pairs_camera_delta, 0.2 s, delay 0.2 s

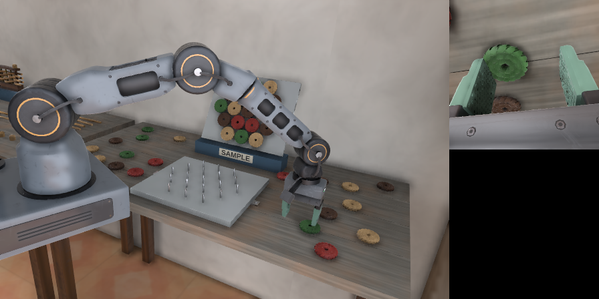R 200 170 893, -6 93 37, -89 -22 41, 68. Base. Camera 524, 6 -93 -37

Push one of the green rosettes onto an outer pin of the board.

position x=+27 y=+22 z=+8 rotation rx=+0.0 ry=+0.0 rz=+0.1
